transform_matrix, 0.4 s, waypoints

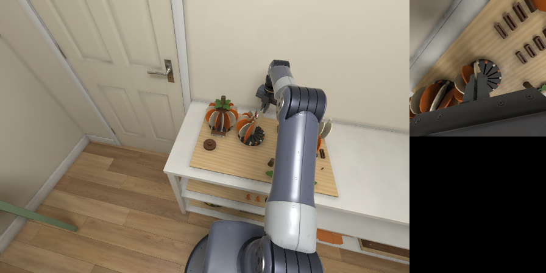R 713 22 977, 0 0 -100, -45 -89 0, 3. Base. Camera 15 170 1588, 60 14 -79, 22 -97 0
matrix: 0.891 -0.455 0.000 0.713 -0.455 -0.891 0.001 0.022 -0.001 -0.001 -1.000 0.977; gripper: 0.003
base: 0.000 0.000 0.000

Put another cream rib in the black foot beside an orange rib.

matrix: 0.891 -0.454 0.000 0.713 -0.454 -0.891 0.001 0.022 0.000 -0.001 -1.000 0.967; gripper: 0.000
